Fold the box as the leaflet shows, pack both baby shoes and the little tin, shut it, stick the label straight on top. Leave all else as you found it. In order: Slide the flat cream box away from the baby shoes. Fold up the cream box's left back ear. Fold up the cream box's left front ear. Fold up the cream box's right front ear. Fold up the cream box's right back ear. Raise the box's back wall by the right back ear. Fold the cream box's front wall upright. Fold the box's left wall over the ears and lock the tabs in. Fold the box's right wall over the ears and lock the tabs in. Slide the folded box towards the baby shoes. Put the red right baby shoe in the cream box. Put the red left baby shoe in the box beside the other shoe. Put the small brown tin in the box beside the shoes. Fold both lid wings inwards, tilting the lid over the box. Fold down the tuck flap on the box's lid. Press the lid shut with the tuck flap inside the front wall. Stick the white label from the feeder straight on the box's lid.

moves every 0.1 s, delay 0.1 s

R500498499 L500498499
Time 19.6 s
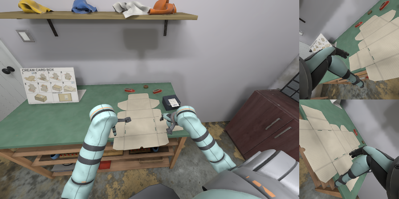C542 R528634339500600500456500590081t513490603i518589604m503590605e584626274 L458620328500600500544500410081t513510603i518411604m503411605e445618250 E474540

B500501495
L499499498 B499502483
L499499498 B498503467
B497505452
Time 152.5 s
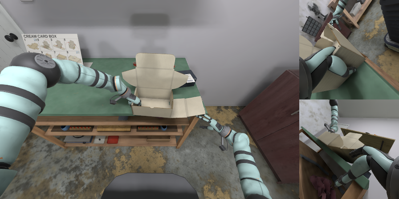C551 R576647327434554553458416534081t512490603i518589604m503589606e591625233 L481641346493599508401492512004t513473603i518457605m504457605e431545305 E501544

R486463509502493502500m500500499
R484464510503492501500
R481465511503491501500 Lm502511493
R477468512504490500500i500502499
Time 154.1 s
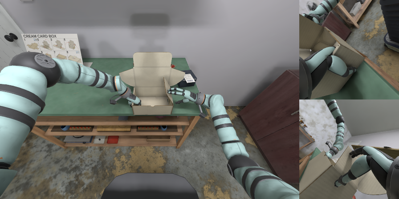C551 R534616344422556528443418507081t512490603i518591603m503589605e586618261 L481641346492599508401491511003t514474604i517457604m502459604e431545304 E501544

R488507501498500482500i500498500
R490510501497500481500 Lt501476490m503509495
R492512500498500482500i500497501m500500501
R493511500498500485500i500495502
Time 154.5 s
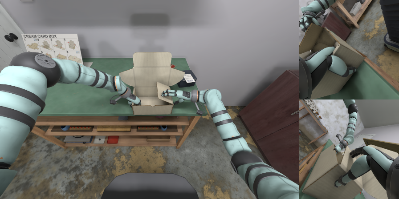C551 R530621345440576526423436509081t512490603i517590603m503590605e589615264 L481641346492599508401491511003t513474604i517457604m502459604e431545305 E501544

R495509500498500488500i500493503
R497505500499500493500i500491503
Ri500491502
hold
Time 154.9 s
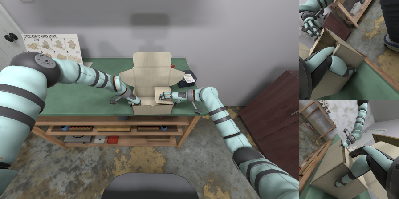C551 R528625345451584524415448510081t512490603i518585605m503590606e591613266 L481641346492599507401491511003t513474604i517457604m502459604e431545305 E501544

Ri500495501
R500499499i499495501
hold
hold
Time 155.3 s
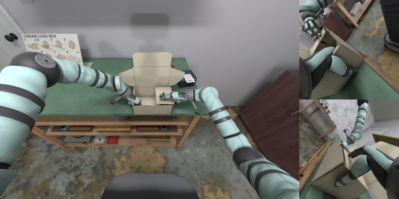C551 R528625345451584524415448510081t512490603i517580606m503590606e591613266 L481641346492599508401491511003t513474604i517457604m502459604e431545304 E501544

hold
hold
Ri500499501
Ri500499500 Lt500476490i498519489m503509494
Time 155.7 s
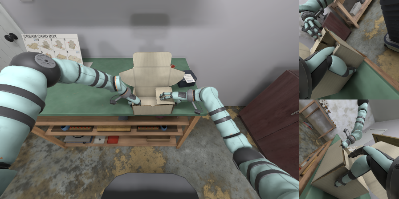C551 R528625345451584524415448510081t513490603i517579606m503590606e591613266 L481641346492599508401491511003t513474604i517457604m502459604e431545304 E501544

Ri501500500
Ri501501499
Ri501505498
Ri500507498
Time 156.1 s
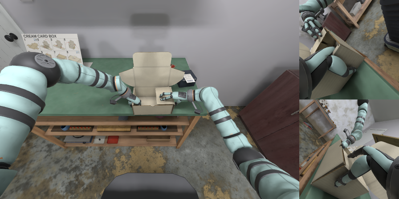C551 R528625345451584524415448510081t513490603i518578607m503590606e591613266 L481641346492599508401491511003t513474604i518457604m502459604e431545304 E501544

Ri500509497
Ri500509497
Ri500509497
Ri500508497
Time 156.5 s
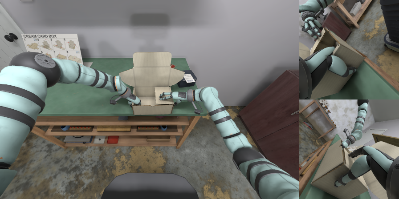C551 R528625345451584524415448510081t513490603i518585606m503590606e591613266 L481641346492599508401492511003t513474604i518457604m502459604e431545304 E501544

Ri500507497
Ri500506497
hold
Ri501505498
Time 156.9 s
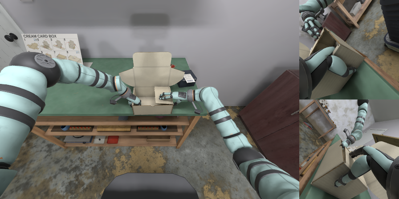C551 R528625345451584524415448510081t513490603i517589604m503590606e591613266 L481641346492599508401492511003t513474604i518457604m502459604e431545304 E501544

Lt499476489
R498500500500500498500t500508501i500496501m500496499
R495504504498498493500t500509501i500494502m500495500
R493507506496496490500t500508501i500494502
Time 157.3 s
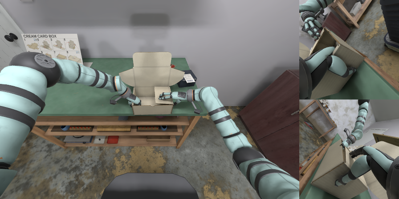C551 R528625345454585524414450510081t513494604i518589604m503588605e591613267 L481641346492599508401491511003t513474604i518457604m502459604e431545304 E501544

R496507504496496490500t500501500m500495500
R498506500496496491500i500503499m500495500
R499505499496495491500m500495500
R500505499497495492500m500495500
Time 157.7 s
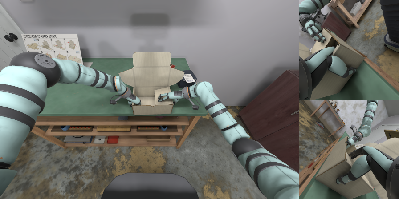C551 R527629346465592515407464506075t513496604i518584606m503582605e590608273 L481641346492599507401491511003t513474603i518457604m502459604e431545304 E501544

R500504498497495494500t500510501i500498500m500498500
R501503498497495495500i500497501
R501503498497495495500t500509501i500497501m500498500
R501502499498495495500m500497500
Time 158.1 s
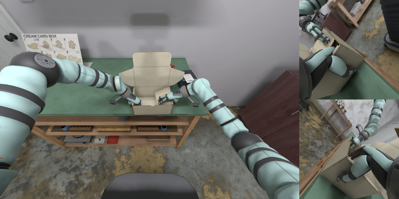C551 R528631346473596509404473500067t513502605i518582606m503580605e590604278 L481641346492599508401491511003t513474603i518457604m502459604e431545304 E501544

R501502499499497495500i500498500m501496500
R501502499500499495500
R501503499500500495500i500498500
R502503499500500495500t500503500i500498500m500497500
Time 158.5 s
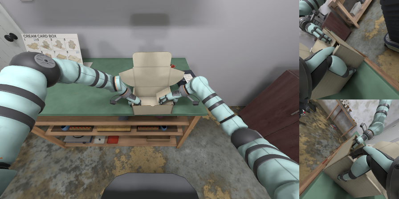C551 R529633346480598507402480497062t513505605i518581606m503578605e589602280 L481641346492599507401491511003t513474603i518457604m502459604e431545304 E501544

R502502499500500496500i500498500m500497500
R502501499500500496500t500503499m500498500
R502501499500500495500t500503499i500498500m500498500
R502501499500500495500t500503500i500498500m500497501
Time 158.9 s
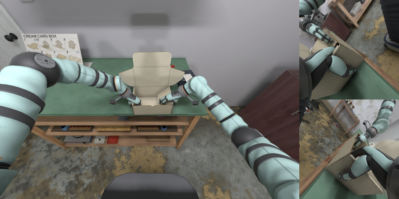C551 R530634346486599506401487498057t513509605i517579606m503577605e589601281 L481641346492599507401491511003t513474603i518457604m502459604e431545304 E501544

R502501499500500496500t500504500i500496500m500495500
R501501499500500497500t500504500i500496500 Lt498475490i498520489m503510494
Ri500496500m501496500
Rt500503499i500497499m501495500
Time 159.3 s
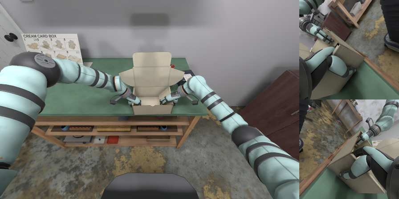C551 R531635345492599506400492498050t513513605i517576606m503574605e589600281 L481641346492599507401491511003t513474604i518457605m502459604e431545304 E501544

Rt500503499i500497499 L500499499500500500500
Rt500503500i500497500m500495500
Rt500504500i500496500m500495500
Rt500506500i500495500m500494500
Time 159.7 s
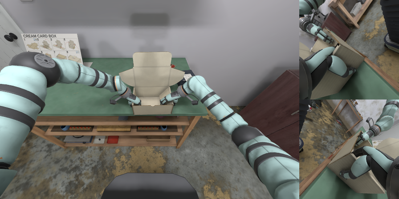C551 R531635345492599506400492498046t513514604i517573606m503571605e589600281 L481641346493599507401492511003t512474604i517457605m502459604e431545304 E501544

Rt500508499
Rt500509499i500495500m500494500
Rt500511498i500495500m500494499
Rt500512498i500494500m500493499
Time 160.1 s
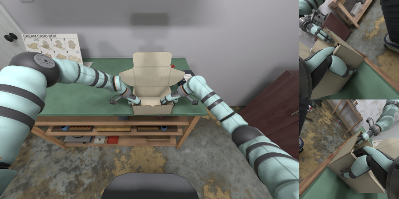C551 R531635345492599506400492498040t513516604i517569606m503568606e589600281 L481641346493599507401492511003t512474604i517458605m502459604e431545304 E501544

R499498499t500514497i500494499
Rt501515497i500494499m500494499 L500499499
Rt501517496i500494499m500494499
Rt501518496i500494499m500494499
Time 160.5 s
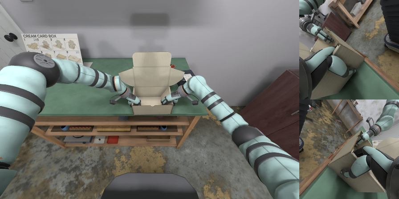C551 R531635345492599506400492498032t513519604i517563605m503563605e590600281 L480641346493599507401492511003t512475604i517458604m502459604e431545304 E501544

R499498499t501519495i500494499m500494499
R500499499501500499500t501520495i500494499m500494499
R500499499501500497500t501521494i500494499m500494499
R500499499500500496500t501521494i500494499m500494499 Lt499474489m502509495
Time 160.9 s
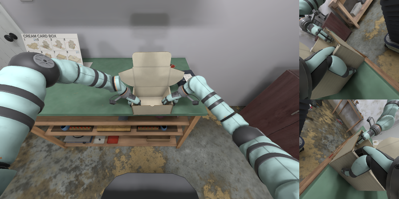C551 R532636345494600507400494498023t513523604i517559604m503559605e590600281 L480641346493600507401492511003t512475604i517458604m502459604e430545304 E501544

R500500499500500497500t502521493i500492499m500493498
R500500499500500497500t502521492i500491498m501492497
R501501499500500497500t502522492i500490498m501491497 Lm500507496
R502501499500500497500t502523491i500489497
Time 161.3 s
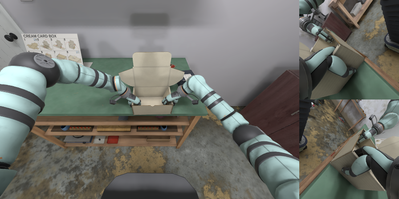C551 R533636346499600507400499498021t513525604i518559605m504559605e590599282 L481641346493600507401492511004t512475604i517458604m504459605e431545304 E501544

R503501499500500497500t502523491m500490497
R504502499500500497500t502524490i499488497 Lm501508495
R504502499500500497500
R504502499500500497500t502525489i499486496m500489496
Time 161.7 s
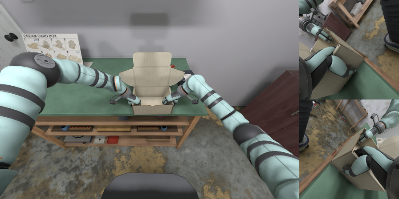C551 R533636346501600507400502498020t513526604i518559605m503559605e591598282 L481641346493600507401492511003t512474604i517458605m502459604e431545304 E501544

R505503499500500497500 Lm502509494
R505503499500500497500
hold
Ri500484496m501487496 Li499520488m498506496
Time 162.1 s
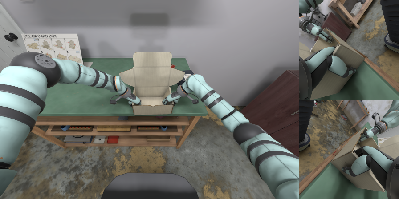C551 R534636346503600507400504497020t513527603i517560605m503560604e591598283 L481641346493600507401492511004t512474604i517458605m506458605e432545304 E501544

hold
hold
R504504499500500501500 Lm501508495
R504505500500500504500
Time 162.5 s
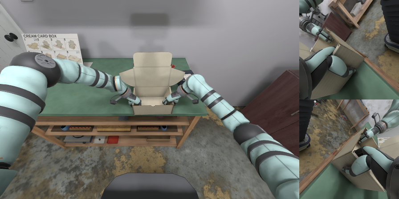C551 R534636346503600508400503497020t513527604i517560605m503560604e591598283 L481641346493600507401492511004t512474604i517457605m503458604e432545304 E501544

R504505500499501504500
R504504499499501503500 Lt500475489m498507496
R503504499500500504500
R503504500500500505500
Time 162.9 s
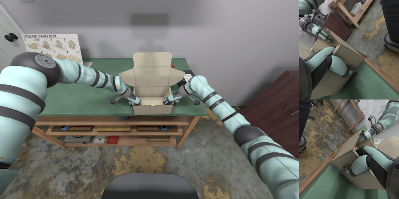C551 R534636346495600507400495498019t513528603i517560605m503560605e591599282 L481641346493599507401492511004t512474604i517457605m506458604e432545305 E501544

R503504500500500505500
R503504499500500505500
R503504499500500505500
R502504500499500505500
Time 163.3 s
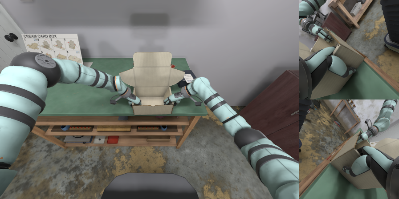C551 R534636346486599507401486497019t513529603i518560605m503561605e591601280 L481641346493599507401492511004t512474604i517457605m505458604e431545305 E501544

R502504499499500504500t503521491i500482495m500485495
R502503499500500504500
hold
hold
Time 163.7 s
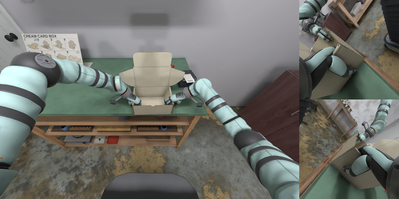C551 R535636346479598507402479497018t513530602i518561605m503561605e591602279 L481641346493599507401492511004t512474604i517457605m505458604e431545305 E501544

Lt501476490m499508496
R500503499
hold
hold
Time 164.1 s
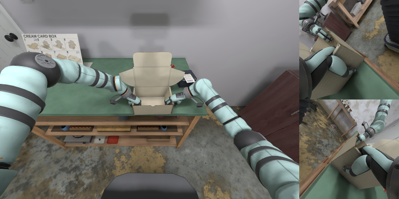C551 R535636346479598507402479497017t513530602i518559605m503560605e591602279 L481641346493599507401492511003t512474604i517457605m502458604e431545305 E501544

R499503499500500496500t501510497i499492498m501493498
R499503499500500492500t500499500i500501500m500500501
R498503499500500489500m500501500
R497504499500500486500t500499500i500501500
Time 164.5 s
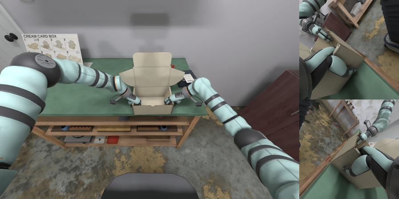C551 R534636346486599507401487497019t513529602i518561605m503561606e591601279 L481641346493599507401492511003t512474604i517457605m502458604e431545305 E501544

R497502500500500487500
R498500500500500491500i500499500m500499500
R499499499500500495500m500499500
Rt500502499
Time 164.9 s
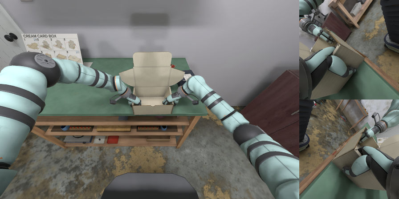C551 R534637346502600507400502497022t513527603i518562605m503562605e590599282 L481641346493599507401492511003t512474604i517457605m502459604e431545304 E501544

Ri500498500
Rt500503499
Rt500499501i499496499m500497499
R501499499500500501500t501510498i499489498m501494498
R502499499500500503500t503521492i499483495m501490497
R503499499500500505500t503524489i499481494m501490497
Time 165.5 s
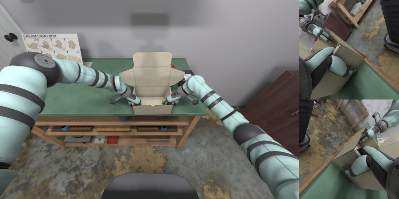C551 R534637346501600507400502497020t513528603i518560605m503561605e590598282 L481641346493599507401492511003t512474604i517457605m502459604e431545304 E501544

R502499499500500505500t503524489i499480494m500489497
R501499499500500505500m500489497
R500498499500501506500
R500498499500500506500t503521490i500485495m500492498
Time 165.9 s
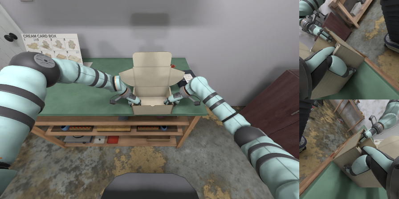C551 R535637345494600507400494497007t513533601i517553604m504554604e591600281 L480641346493599507401492511003t512474604i517458604m502459604e431545304 E501544

R500498499500500506500t503522490
R500498499500500506500t503523489
R500499499500500507500
R500499499500500507500t503523488
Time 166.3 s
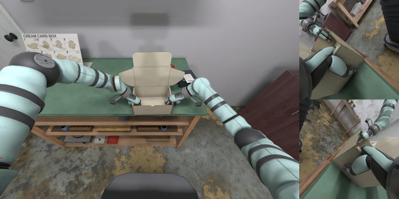C551 R535637346486599506401486498004t513534602i517550604m503551604e592601279 L481641346493599507401492511003t512474604i517458604m502459604e431545304 E501544

R499499499500500506500t503524488i500487495m500494498 Lt500474489
hold
hold
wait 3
R498499498501499497500
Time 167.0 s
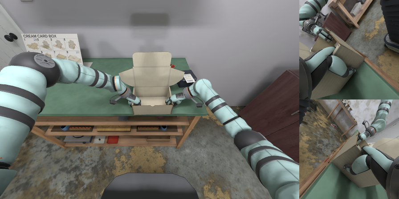C551 R535637346480598506402480498004t513534602i519550604m503551604e591602278 L480641346493599507401492511003t512474604i517458604m502459604e431545304 E501544

R497499498501499493500
R496500499500500490500
R495501499500500488500
R495501498500500487500
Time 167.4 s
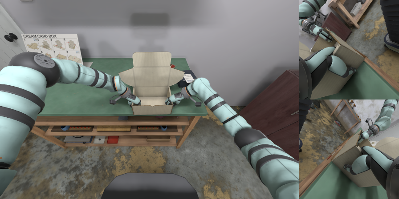C551 R535637346490599507401490498004t513535602i519551604m503551604e591601280 L480641346493599507401492511003t512474604i517458604m502459604e431545304 E501544

R495502499501500487500
R495502499501499488500t504525486
R495502498500499490500t503524487i498488496
R496502499500500494500
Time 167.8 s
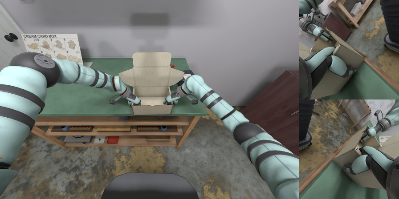C551 R534637346508599508400508497004t513533603i519550604m503550604e590597284 L480641346493600507401492511003t512474604i517458604m502459604e431545304 E501544

Rt503525486i499489496m501497499
Rt504527485i500490496
R498502499
Rt502521490i500492497m500498500 Lt499481494i499516492m502506497
R498504499499500501500t500508497i500497499m500499500 L500499499501497501500t500493498i500505498m501502499
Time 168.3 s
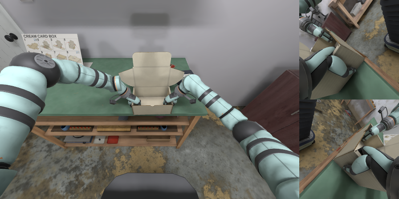C551 R534637346513599508401513498004t513532603i518549604m504549603e589596285 L480641346493600507401492511003t512474604i517458604m502459604e431545305 E501544

R498506499499500503500t500499500i499500500m500501500 L498499499501493501500t500501500i500499500m500499500
R499508498500500503500t500499500i499502500 L497499500501491501500i500499500m499499500
R500509499500500503500t500499500i500503500m500503500 L497500500501492500500t500502500i500499500m499499500
R499506499500500503500 L498502499501495499500t500502500i500499499m500499499
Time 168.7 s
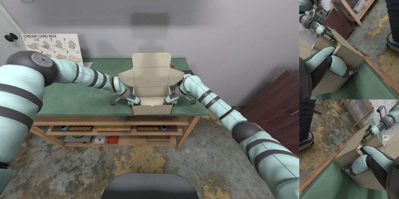C551 R534639346510599507401510498008t512530604i517549604m504550604e589598284 L480641346492599507400492502008t512476604i517455605m502456605e430544304 E501544

R500506499500500502500 L498504499t500505500i500493500m499493500
R500508499500500502500i500499500m500499500 L499506499500499499500i500490499m500490499
R501510499500500502500t501502499i500498500 L499508499500500498500t501504500i500492500m501490500
Lm502495500
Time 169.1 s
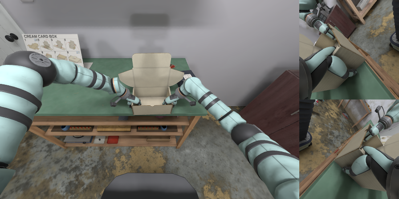C551 R533641346506600507400506498012t512527604i518551604m504552604e589599284 L480641347493600506400494497017t512480604i517449605m501450605e429545305 E501544

R502509500 Lt501501501i500499501
Rt501504499 Lt501500501
Rt501505498 Lt500499501
Lt500498500
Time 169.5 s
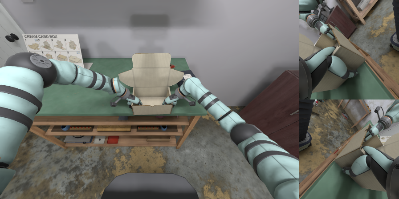C550 R533641347506600507400506498011t512527604i518549604m504551604e588599285 L480641347494600507400494497024t513482605i517445605m503445605e429545305 E501544

Rt501506498 Lt500498500m501500501
Lt500498500
Lt500498500
Rt501507499 Lt500498500
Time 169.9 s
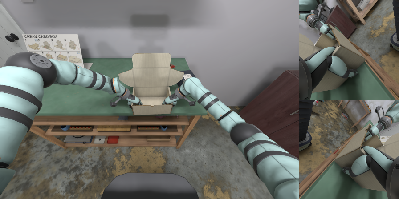C550 R533641347506600507400506498011t512527603i518549604m504551604e588599285 L480641347494600507400494497023t513481605i517445605m503445605e429545305 E501544

R502507500t501498501i500502502m500499502 L498506500500500499500t500498500i500504500m500505500
R503504500500499503500t500496501i500501502m500498502 L498503499500500498500i500505500m500506500
R503500500500499504500i500499501m500497501 L498499499500500496500i500505500m500506500
R504497499500500504500i500495500m500495500 L497496499501499495500i500506500m500506500
R504495499500500504500i500495500m500495500 L497494498501499496500i500505500m500506500
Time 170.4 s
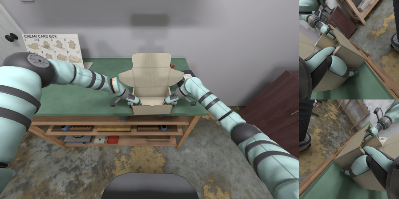C551 R533640346504600507400504497013t512524604i518551605m504549605e589599283 L480640346496600506400496497016t513479605i517450605m504450606e427545304 E501544

R503496498i500495500m500497500 L498495497i500506500m500506500
R502497499t500501500i500498500m500499499 L499497499500501498500t500497500i500504500m500502499
R501498505t501505499i500497498m500498498 L499498506t500492498i500504498m500503497
R500498512501501501500t501511497i499493496m500495497 L499499515500501499500t501487496i500507496m500505496
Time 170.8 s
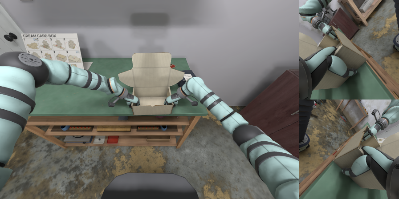C551 R533639345501600507400501497011t512523604i518547606m504547606e590599282 L480639345499600507400499497012t513478605i518454606m504454607e424544302 E501544

R500499519500502501500t502516495i499489495m500493497 L498500523500502499500t501484495i499510495m500506497
R501499522500503501500t501513496 L498499526500503500500m500506497
R501498519 L499499522i499511495m500507497
R501498512501501500500 L499499515501501500500
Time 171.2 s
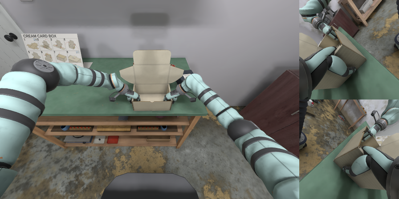C551 R533639353500600506400500500005t513528603i518546605m504546605e585596286 L479639355500600506400500500005t513472603i517455605m503454605e429550304 E501544

R501498505m500494497 L499498506501501499500m501507497
Li499510496
hold
L499499499
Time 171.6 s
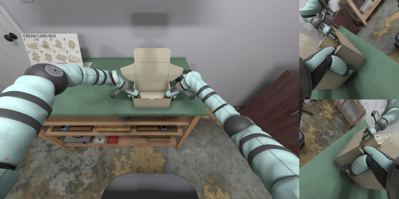C551 R533639357500600507400500500005t513528603i518546605m503546605e582594288 L479639359500600507400500501005t513472604i518455605m503455605e432553304 E501544

hold
Rt501508498i499494498m500496498 Lt501492497i499507497m500504498
Rt500502500i500499500m500499500 Lt500498499i500502499m500501499
Rt500499500i500501500m500501500 Lt500501500i500499500m500499500
Rt500499500i500501500m500501500 Lt500501500i500498500m500499500
Rt500498499i500502499m500502499 Lt500502500i500498500m500498500
Rt500497500i500502500m500502500 Lt500503500i500498500m500498500
